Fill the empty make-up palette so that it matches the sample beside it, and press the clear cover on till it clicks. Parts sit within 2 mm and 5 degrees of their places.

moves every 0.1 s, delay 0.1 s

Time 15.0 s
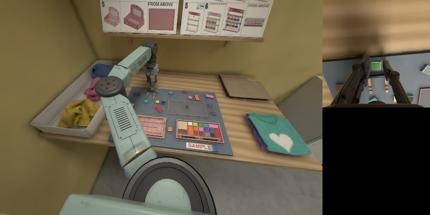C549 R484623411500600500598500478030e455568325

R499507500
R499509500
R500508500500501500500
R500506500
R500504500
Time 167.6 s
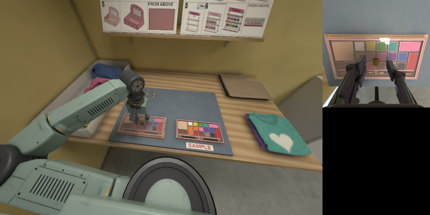C549 R474618330500600500599500488051e413570264

R499451498e506460495
R500446497e508454493
R500449496e508465495
R500457496
R499470497
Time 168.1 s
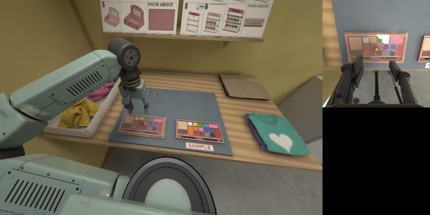C549 R474593328500600500599500488060e416553262

R499482497
R500492499
hold
hold
hold
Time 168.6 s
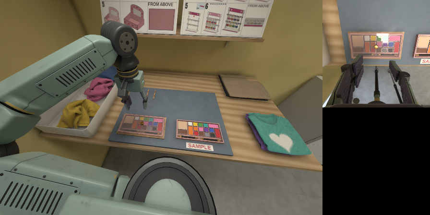C549 R474586328500600500599500488060e417549261

hold
hold
hold
hold
hold
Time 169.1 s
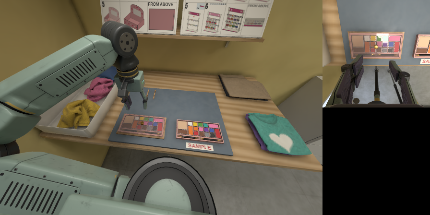C549 R474586328500600500599500488060e417549261

hold
hold
hold
hold
hold
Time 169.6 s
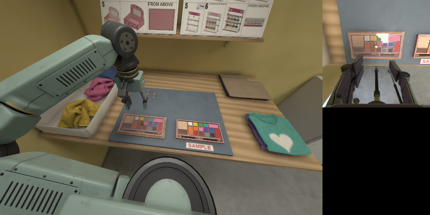C549 R474586328500600500599500488060e417549261

done
